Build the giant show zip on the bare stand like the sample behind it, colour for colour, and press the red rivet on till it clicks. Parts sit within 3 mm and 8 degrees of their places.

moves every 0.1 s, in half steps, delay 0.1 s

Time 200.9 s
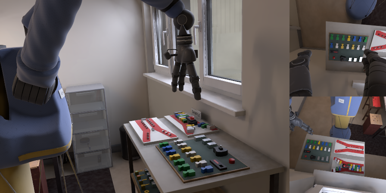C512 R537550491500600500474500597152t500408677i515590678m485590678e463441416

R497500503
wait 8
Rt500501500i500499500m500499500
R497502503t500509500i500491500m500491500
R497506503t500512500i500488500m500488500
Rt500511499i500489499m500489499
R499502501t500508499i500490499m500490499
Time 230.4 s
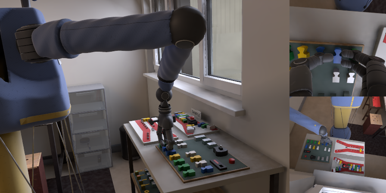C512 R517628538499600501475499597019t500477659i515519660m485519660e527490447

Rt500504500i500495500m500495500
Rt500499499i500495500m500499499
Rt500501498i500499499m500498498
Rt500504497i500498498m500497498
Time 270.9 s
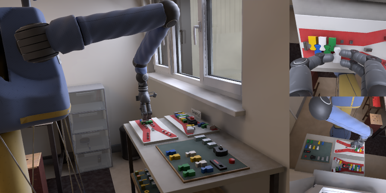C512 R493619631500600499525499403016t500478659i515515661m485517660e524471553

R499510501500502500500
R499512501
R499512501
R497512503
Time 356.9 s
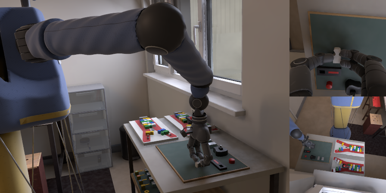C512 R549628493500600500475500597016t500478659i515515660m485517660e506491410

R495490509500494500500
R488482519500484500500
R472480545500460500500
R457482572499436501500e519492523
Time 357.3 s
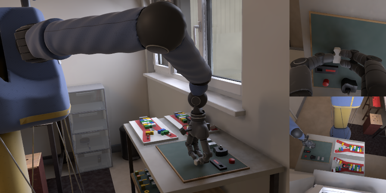C512 R547626496500600500466500594016t500478659i515515660m485517660e506490411

R451484585499424501500e530490541
R448486588500420500500e527492539
R448488588500420500500e527494541
R447490587500420500500e527496544
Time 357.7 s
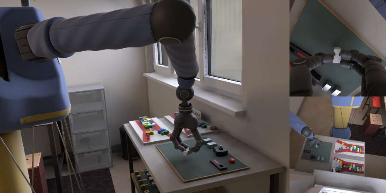C512 R537622514500600500420500560016t500478659i515515660m485517660e514486422

R448490588500418500500e527494547
R447492590501418501500e528496556
R447494590499418501500e528498556
R448492588500418500500e525496561
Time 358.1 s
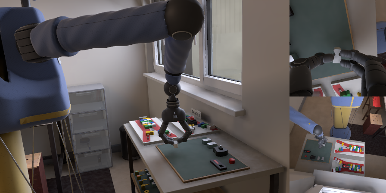C512 R526620533500600500400500501016t500478659i515515660m485517660e524483440

R448494588501418501500e522494561
R447496590501418501500e521494563
R445498588500418500500
R447498590500418500500
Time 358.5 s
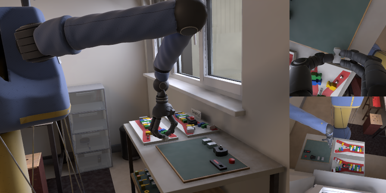C512 R514619553500600499419499441016t500478659i515515660m485517660e531480462

R447498590501416501500e513496569
R448498588501418501500
R453500580500426500500
R460502567500438500500
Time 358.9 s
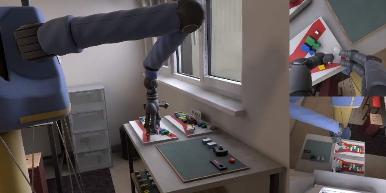C512 R503619572500600499469499405016t500478659i515515660m485517660e536479487

R471502546500456500500
R481502529501472501500
R491500513501488501500
R496500504
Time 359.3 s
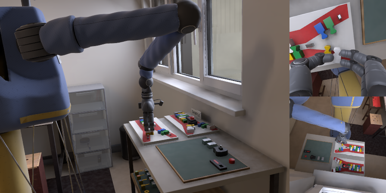C512 R498619581500600499499499400016t500478659i515515660m485517660e536479501

hold
R497500503500500500500
R499502501
R499506501500502500500
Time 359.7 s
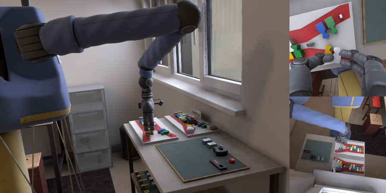C512 R498619581500600499499499400016t500478659i515515660m485517660e536479501

R497510500500504500500
R497512500500504500500e500506467
R497512500
R497510503
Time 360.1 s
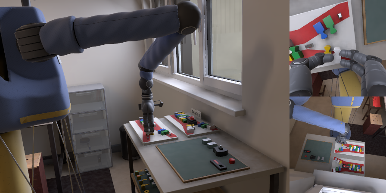C512 R498621581499600499497499400016t500478659i515515660m485517660e536480502

R499510501
R499510501
R497510500
R496512502
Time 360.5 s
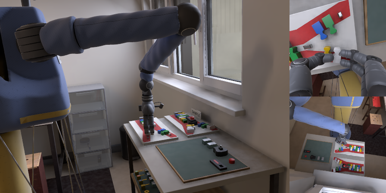C512 R498623581499600499497499400016t500478659i515515660m485517660e536481502

R496512502
R499508501
hold
hold
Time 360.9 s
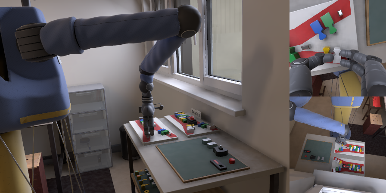C512 R498625581499600499497499400016t500478659i515515660m485517660e536483502

R499502501i500497499
Rt500502499i500499500m500498499
Rt500499500i500501500m500501500
Rt500498500i500502500m500502500
R497498503t500496500i500504500m500504500
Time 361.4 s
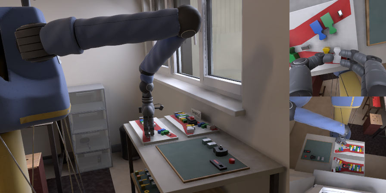C512 R498625581499600499497499400016t500478659i515515660m485517660e536483502

R497492500500502500500t500492500i500511500m500509500
R504486496500508500500t500486502i500518501m500516501
R515482487500518500500t500487504i500518505m500516505
R537484469500542500500t500492503
